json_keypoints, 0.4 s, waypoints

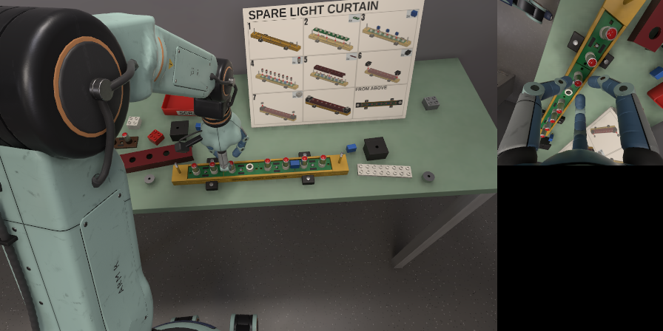R 399 -112 77, 1 -1 -100, 100 0 1, 29, tips 0 -22 147, 19 11 147, -19 11 147. Base. Camera -29 -196 722, 53 5 -85, -3 -100 -7
{"arm": {"points": [398.5, -110.6, 196.8, 375.0, -111.6, 76.7, 423.7, -111.6, 77.0], "thumb": [0.0, -22.5, 146.9], "index": [19.3, 11.4, 147.0], "middle": [-19.1, 11.3, 146.8]}, "base": [0.0, 0.0, 0.000]}

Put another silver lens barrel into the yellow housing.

{"arm": {"points": [426.9, -44.6, 218.5, 403.1, -45.6, 98.4, 451.8, -45.6, 98.6], "thumb": [0.0, -22.7, 146.9], "index": [19.4, 11.4, 146.9], "middle": [-18.9, 11.3, 146.8]}, "base": [0.0, 0.1, 0.000]}
